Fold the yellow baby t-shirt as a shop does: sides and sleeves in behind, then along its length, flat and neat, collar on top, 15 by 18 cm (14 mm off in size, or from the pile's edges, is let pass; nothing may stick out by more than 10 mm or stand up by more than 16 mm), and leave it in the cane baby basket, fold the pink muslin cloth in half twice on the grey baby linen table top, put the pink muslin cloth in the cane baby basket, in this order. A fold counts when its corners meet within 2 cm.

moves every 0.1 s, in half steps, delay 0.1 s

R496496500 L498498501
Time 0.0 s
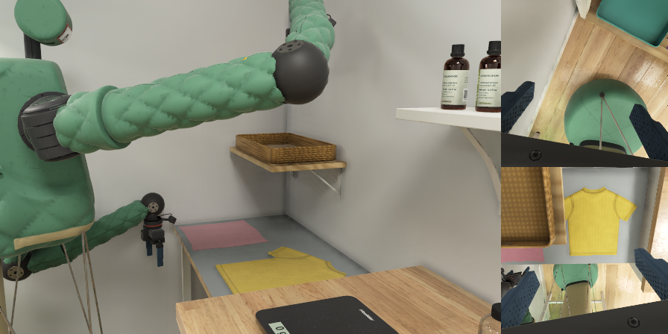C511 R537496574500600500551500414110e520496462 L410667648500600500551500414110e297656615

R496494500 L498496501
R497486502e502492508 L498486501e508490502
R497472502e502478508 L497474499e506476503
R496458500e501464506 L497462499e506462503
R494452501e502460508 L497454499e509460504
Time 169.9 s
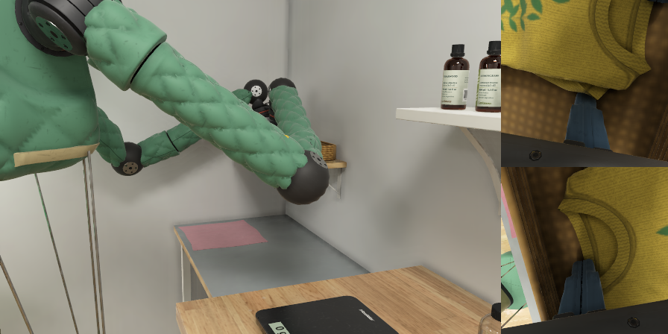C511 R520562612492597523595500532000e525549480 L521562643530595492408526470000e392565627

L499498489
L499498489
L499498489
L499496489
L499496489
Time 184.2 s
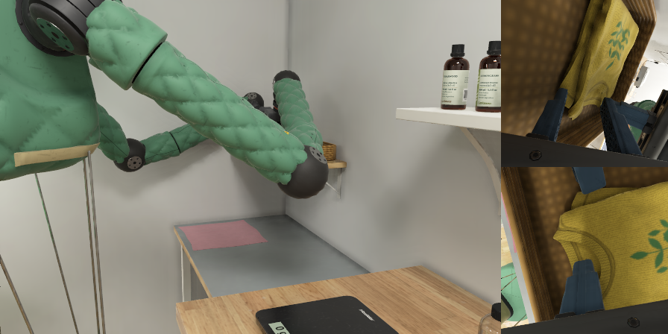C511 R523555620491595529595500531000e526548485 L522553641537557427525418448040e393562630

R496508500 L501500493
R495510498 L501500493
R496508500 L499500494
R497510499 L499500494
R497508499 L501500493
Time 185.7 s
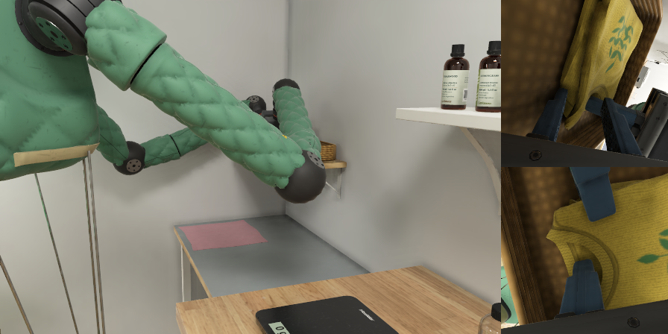C511 R523561620491595529595499531000e524550484 L524556635536557427525418448039e394564627

L502496487
L502498487
L501498490
L500498491
L500496491
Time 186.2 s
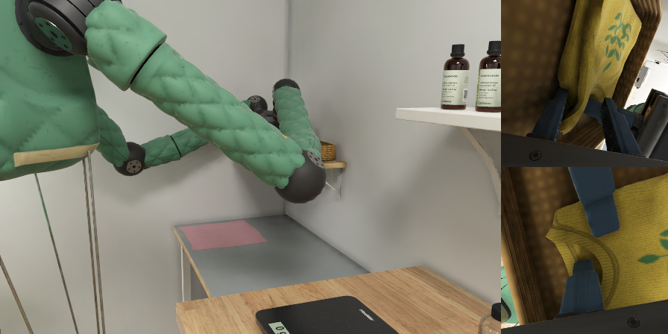C511 R523561620491595529595499531000e524550484 L526556632536557427525418448039e394565626

L500496491
L500498491
L498498492
L499496494
L500496496
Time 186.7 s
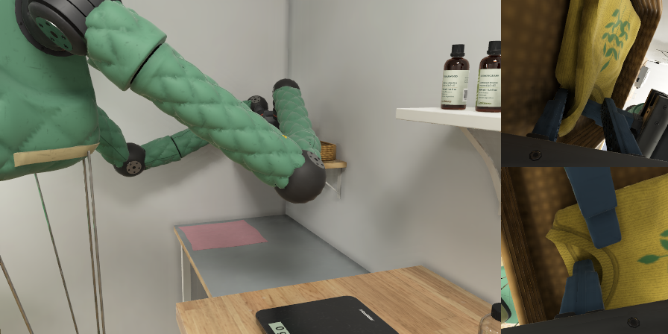C511 R523561620491595529595499531000e524550484 L526556630537557427525418448039e395565625

L498498497
hold
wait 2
R497496499502500499500
R497492499505500497500
R497488499507500496500
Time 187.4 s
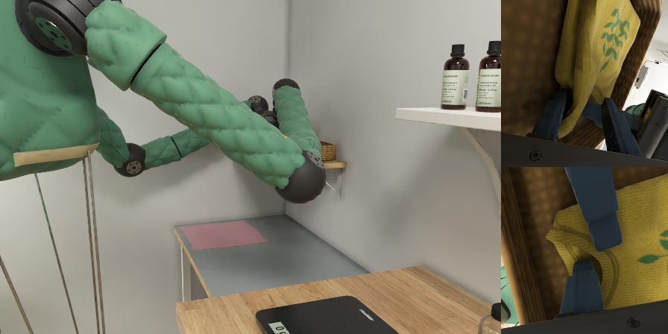C511 R523561620491595530595499531000e524550484 L526556630537557427525418448039e395565625

R496484500509500495500
R496484500509500495500
R497486499509500495500
R497484499511498491500
R497484499513498490500
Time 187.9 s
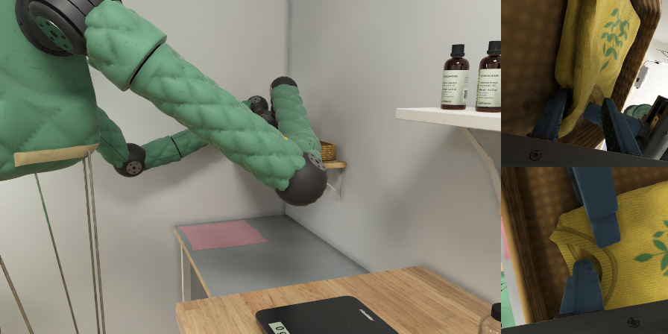C511 R523558620495593537595492531000e524550481 L526556630537557427525418448039e395565625

R497484499515498489500
R496486505515498489500
R494488510516498488500
R493490513516498488500
R496494514513498490500
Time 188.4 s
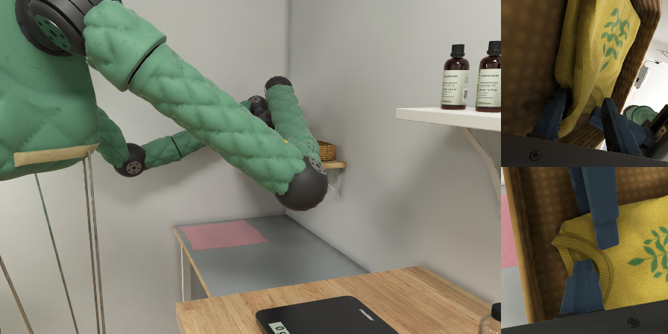C511 R523555621503587549593479531000e524552476 L526556630537557427525418448039e395565625

R496494514508500493500
R494496515507500496500
R495498512
R497502511
R498504508 L497496499
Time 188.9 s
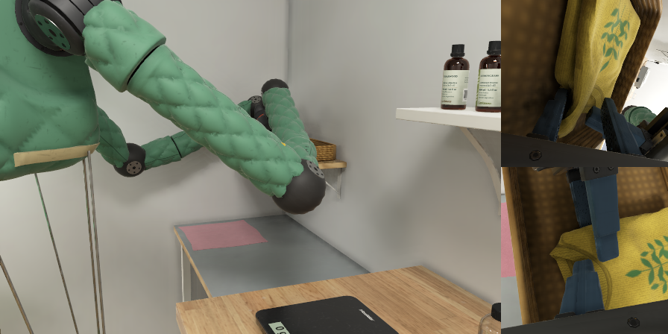C511 R523555624507583555591473530000e523553476 L526556630537557427525418448039e395565625

R497508506
R497508504
R497508502
R497506502
R497506502
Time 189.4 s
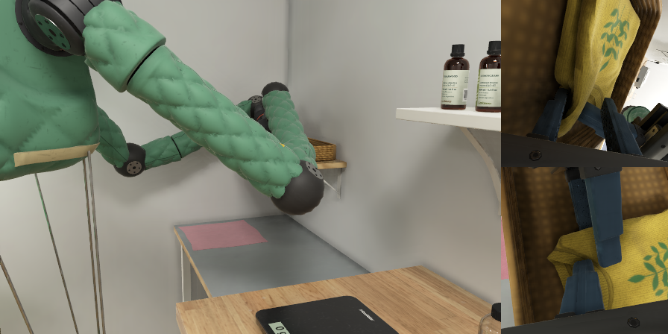C511 R523558626507583555592473530000e522554476 L526556630536557427525418448039e395565625

R497506502
R497508502
R497508504
R497508504
R497506502
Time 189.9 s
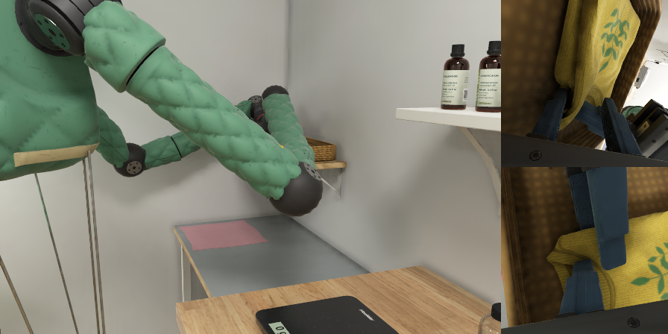C511 R523560626507583555592473530000e521555477 L526556630536557427525418448039e395565625

hold
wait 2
L497496499
L497494499
L496492500
L497490502
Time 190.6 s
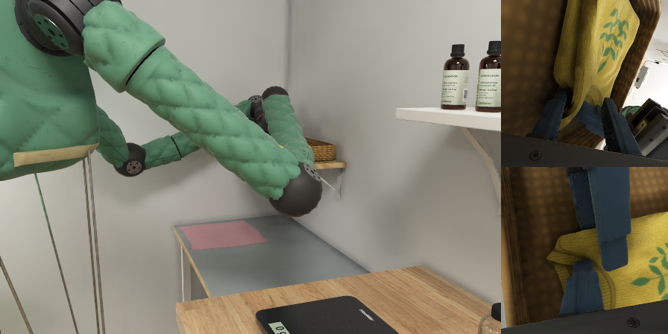C511 R523560626507583555591473530000e521555477 L526555630536557427525418448040e395565625

L497490502
L496490505
L494490510
L491490517
L488490523
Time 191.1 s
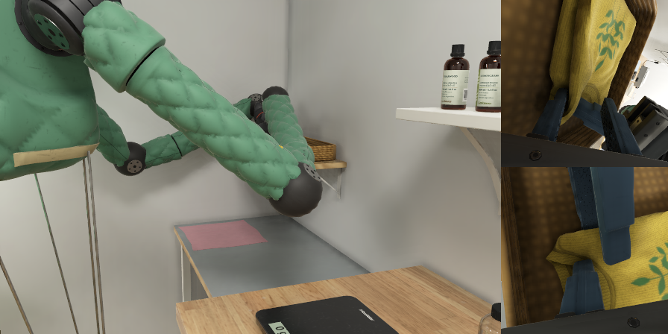C511 R523560626507583555591473530000e521555477 L526554631537557427525418448040e395564625

L484490529
L485490531
L488490527
R497496499 L491490521
R497490499 L489490518
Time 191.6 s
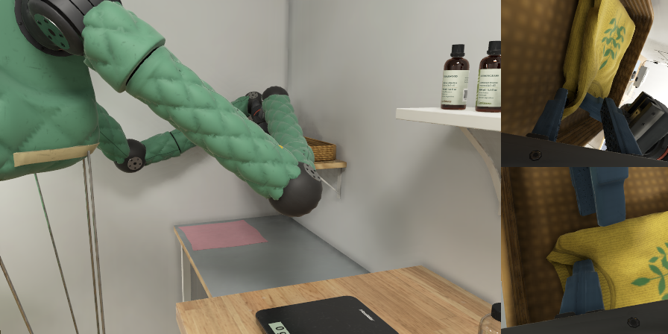C511 R523560626507583555591473530000e521555477 L524552638537557427525418448040e394562629

R496482497 L490488515
R496474493 L492488514
R494470490 L493488513
R495468487 L492490509
R495466480496500497500 L494492506
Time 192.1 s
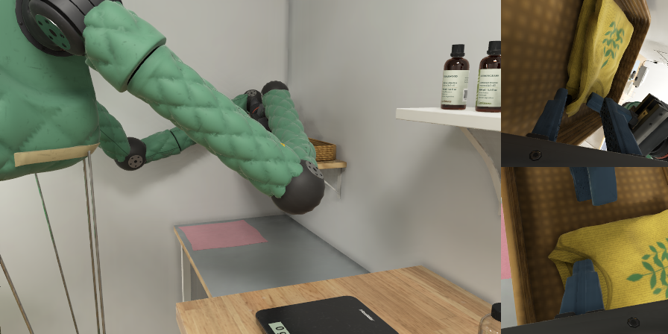C511 R523556625507583555591473530000e522554476 L522550642537557427525418448040e394561631

R496464472494502497500
R495464466489504497500
R496468461486504496500
R495472462485504494500
R495476466488504495500
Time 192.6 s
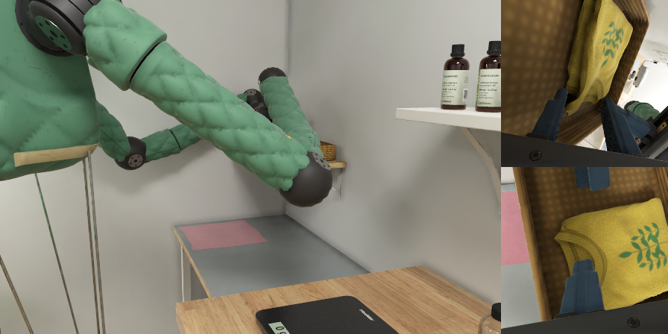C511 R522548617510587548591473530000e526549475 L522550643537557427525418448040e394560631

R495484480492502498500
R498492492
hold
hold
L497496499
L500494496
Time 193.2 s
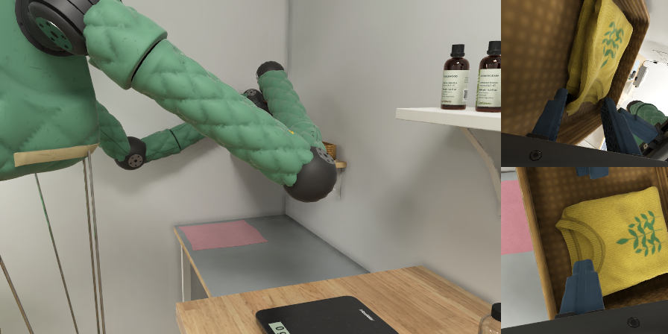C511 R522545614512589543591473530000e528547475 L522550643537557427525418448040e394560631

L503492494
L504490491
L502490492
L504492491
L505492493
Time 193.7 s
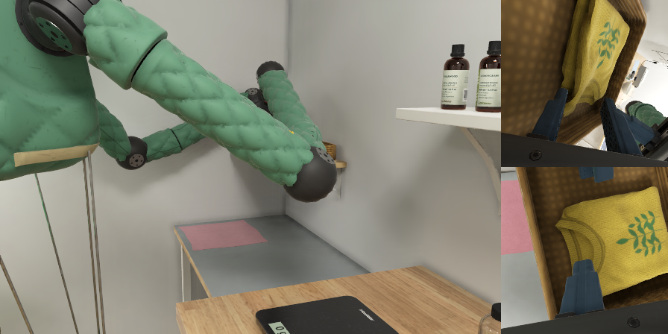C511 R522545613512589543591473530000e528547475 L523548641536557427525418448040e395560631

L504492491
L504492491
L504494491
L504492491
L504494491
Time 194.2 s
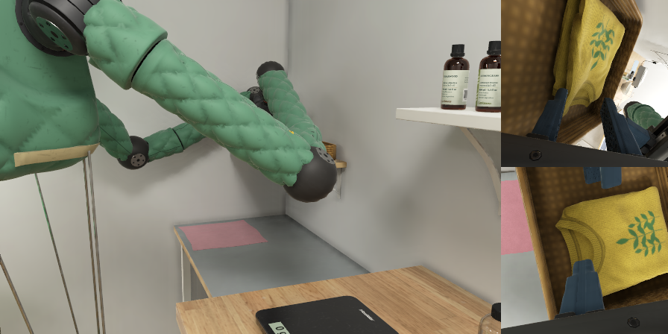C511 R522545614512589543591473530000e528547475 L525547639536557427525418448040e396560630

L504494491
L504496491
L503496489
L503496489
L503496489
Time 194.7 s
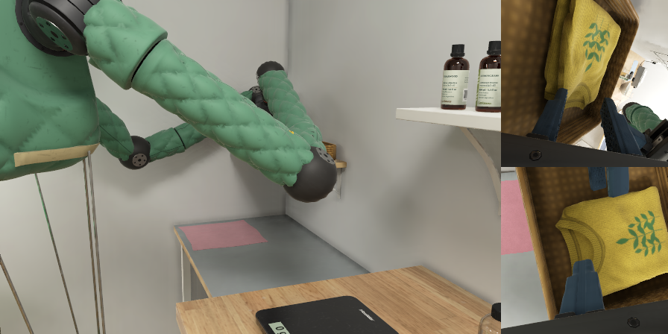C511 R522545613512589543591473530000e528547475 L527547637537557427525418448040e398560629

L504496491
L504496491
L501498490
L501500490
L503500489
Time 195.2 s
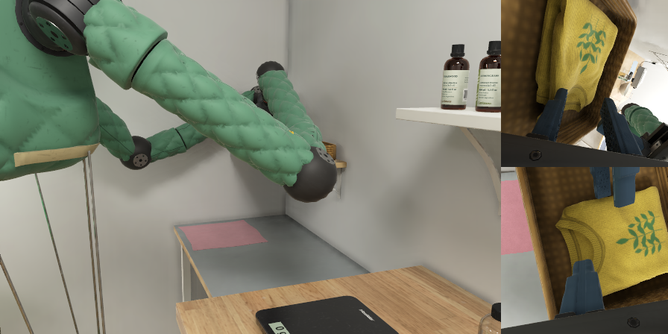C511 R522545613512589543591473530000e528547475 L529547634537557427525418448040e399560628

L503498489
L503500489
L501500490
L501500490
L501502493
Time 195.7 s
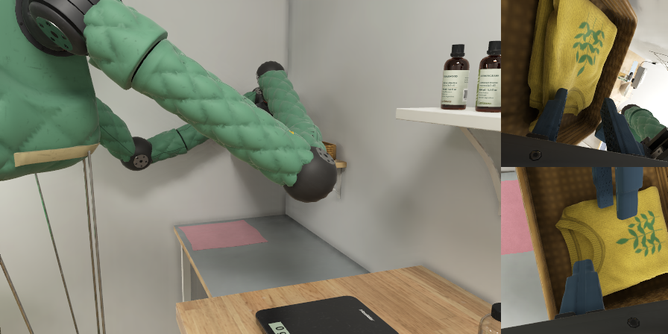C511 R522545613512589543591473530000e528547475 L531548632536557427525418448040e400560627

L500506496
L498508497
L498508497
L496508497
L497508499
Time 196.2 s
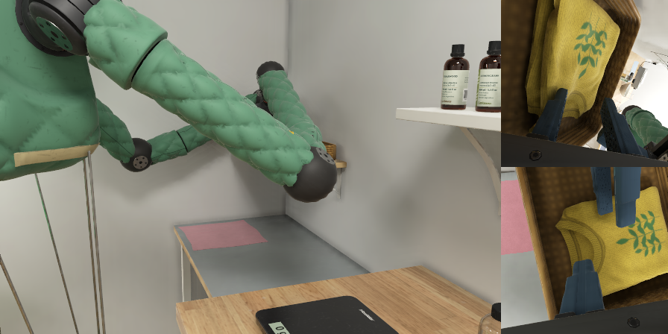C511 R522545613512589543591473530000e528547475 L531550630536557427525418448040e400561626

L497510499
L497510499
L496510500
L496508500
L496508500
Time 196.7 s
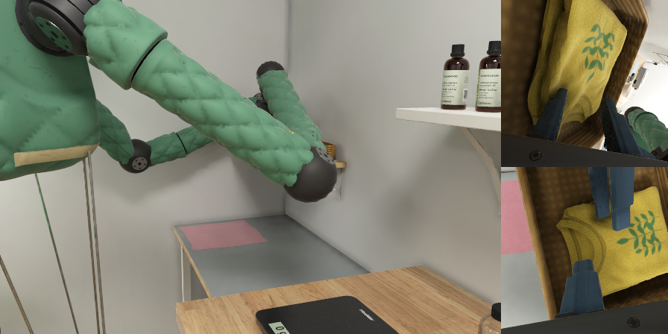C511 R522545613512589543591473530000e528547475 L531553630537557427525418448039e399562625

L497508499
hold
L496496500
hold
hold
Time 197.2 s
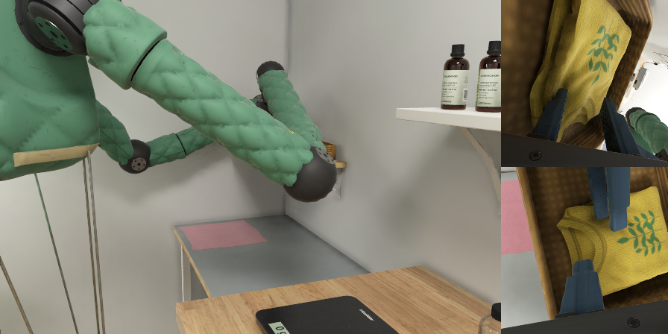C511 R522545613512589543591473530000e528547475 L531554630537557427525418449039e399562625

hold
hold
hold
R497492495 L497488502
R497488490501500497507 L496476505500500500503
R497484486 L495464507500500500503
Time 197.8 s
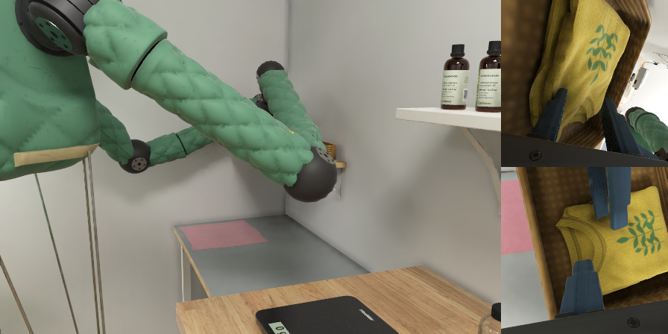C511 R522545613512589544591473530000e528547475 L531553630537557427525418449039e399562625

R497482483501500497507 L492460507500498500495
R496478481 L491454508
R496478481501500497503 L490454506501500502500
R497480483 L491454505506498503495
R498480485 L491460505510496506495
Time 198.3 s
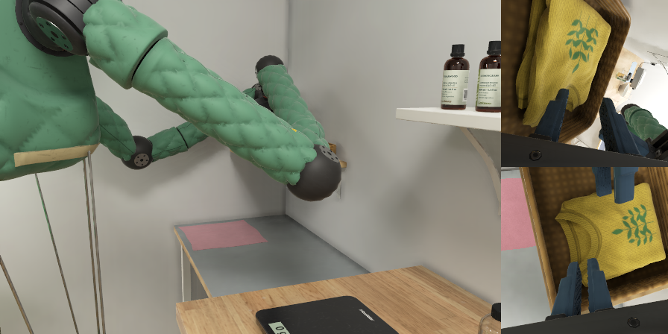C511 R522541608514589544591470530009e529545471 L530543632536558427526419448034e400559628

R498482485 L493464504512496505496
R498484488501500497500 L492470502510496506500
L493482499506498503500
hold
hold
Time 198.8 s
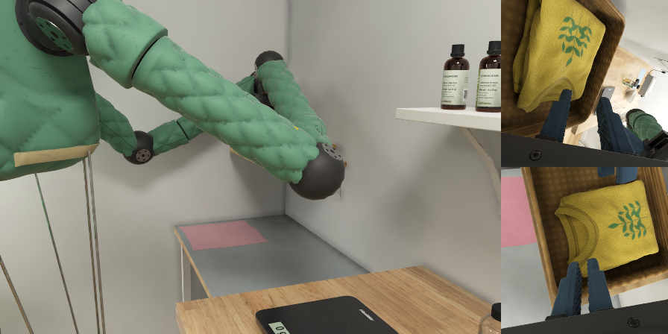C511 R523538606515588545590469530009e531544469 L529537633536565434531424442030e401555631

hold
hold
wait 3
R496496500 B498497502
B494489508
B488477517
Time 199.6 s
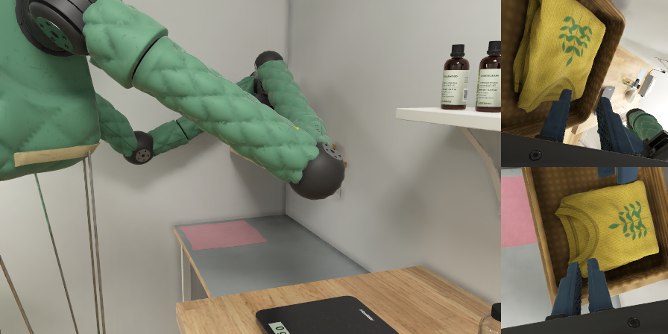C511 R522538606515588544590469530009e531544469 L529537633536565434531424443030e401555631

B482466525
B478457530
B475452534
B475452534
B476455532
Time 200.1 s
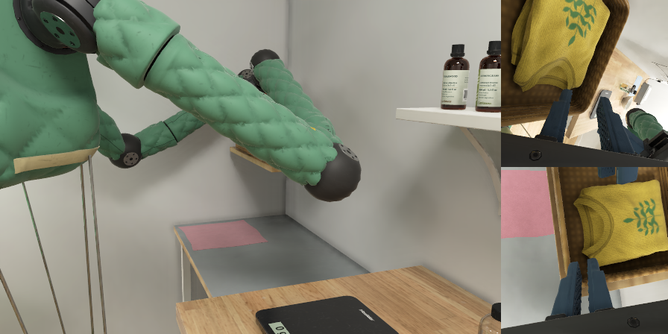C511 R517537599511588546587469539009e538544464 L520536626543565438537424446030e394556615

B480462527
B485473520
B491484511
hold
hold
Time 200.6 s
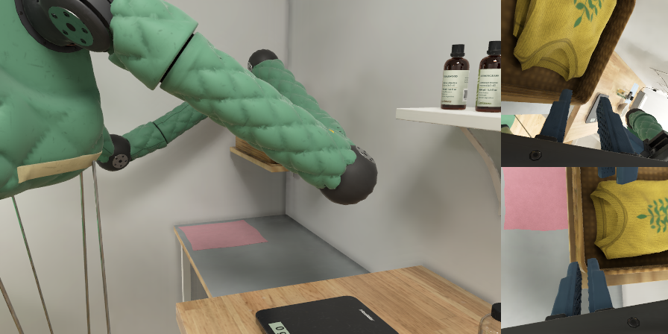C511 R513538594507588547584469545009e544544462 L515537622547565441541424449030e389555599

hold
hold
hold
hold
hold
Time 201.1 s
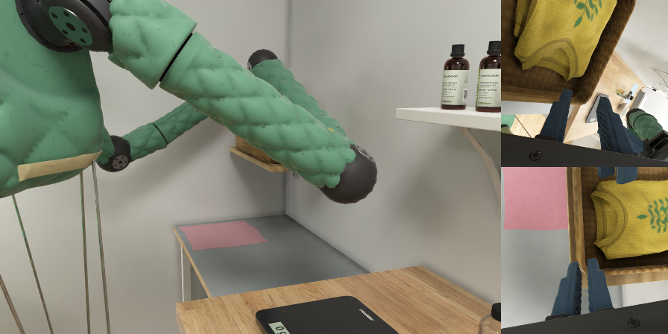C511 R513538594507588547584469545009e545544460 L515537622547565441541424449030e389555598

hold
hold
hold
R487498493500504500500 L484496500503498498500
R478500485500506500500 L468496500506496499503
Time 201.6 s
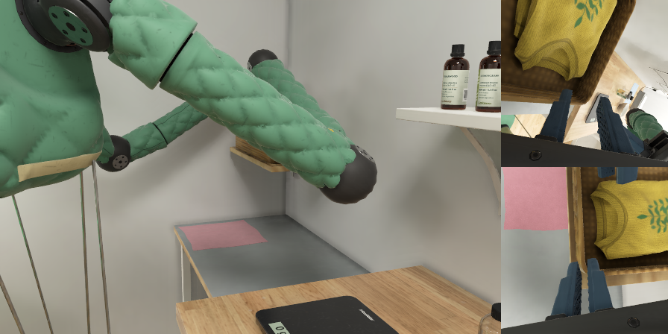C511 R513538594507588546584469545009e545544461 L515537622547565441541424449030e389555598

R464504477498510501500 L449498503511496499500
R457506473497516502505 L438500505514496497497
R451512470495520503500 L427504509517494497500
R449518467493524504503 L420506508520494498500
R454522466491526505500 L417510508520494498500
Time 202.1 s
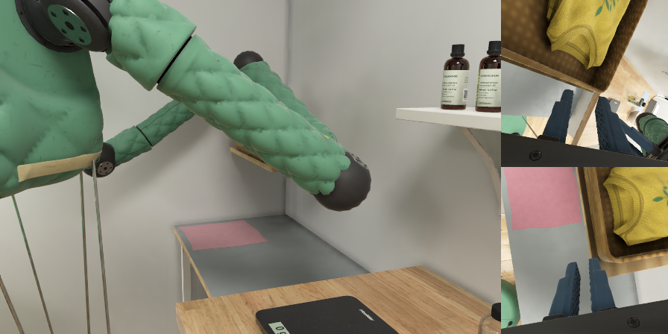C511 R504540588512589543590472534014e542547461 L501538623551571452542430442027e377560599

R459524468490528506500e489510513 L421512506520496498500
R469526469489530509500e505490509 L429514504519496501500
R478526469486530512500e513480507 L436512500517498502497
R483526470485530513500e515480506 L447514495515498503507
R486526471483528514503e515478506 L455516493514500504500
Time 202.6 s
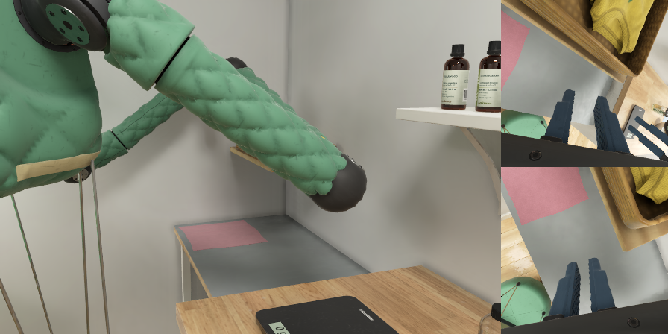C511 R495548580514594531598482512012e541549462 L482541625553578466544441432024e357565600

R487528473484528516500e515478503 L461520492514500504500
R488530475484528516500e514480501 L461526492512502505500
R488530475484528516500e514480501 L463534491512502505500
R490530478484528516500e513480499 L463540491512504505497
R491536480485528513500e512482498 L463550491513504507507
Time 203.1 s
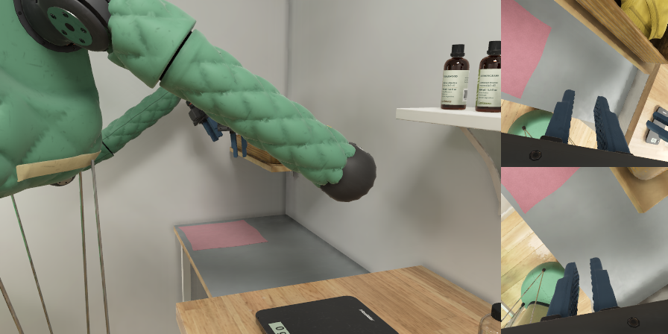C511 R493556574507599514599495488015e545543462 L472549623550583475545451426024e345568599

R495540482488530511500e512480500 L463558491513504507500
R495544487490532506500e513482499 L465568490513506507500
R497548490492532502500e509486504 L465572490515508506500
R498552497496530497500e498500505 L466572492515506506500
R503556501502528492500 L470572492513506507503
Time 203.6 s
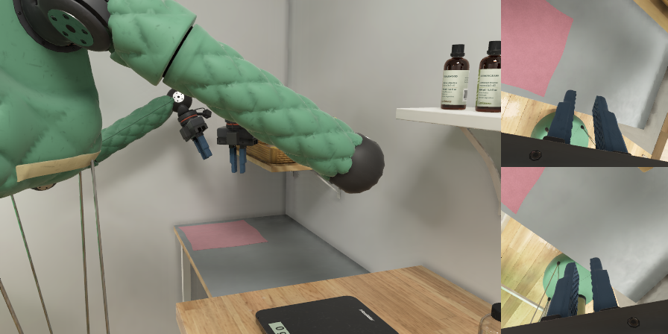C511 R492568571503600503592499462015e548539460 L464566621544588483544463418021e332571596

R503556505506526485500 L474562491510506506500
R506556506509524483500 L480554493510506506494
R506558506511522482500 L483550494509504504500
R507558508511522482500 L484546493509504504500
R508556509513522481500 L487542493509504504500
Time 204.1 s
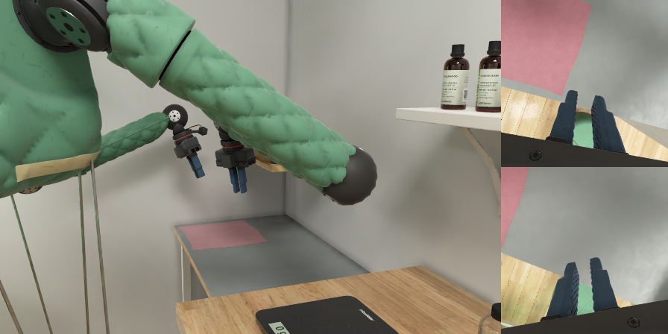C511 R493583572516598507581491442015e545544459 L458581620539591489541472413018e322572592

R508556509513522481500 L487538493507504505500
R510558510513522483500e480524505 L488540495506504503500
R510558513513522483500e479524507 L489542492508504502500
R513556515514520485500e478526506 L490544490511504503500
R513558518516520488500e474530508 L490548487512504505503
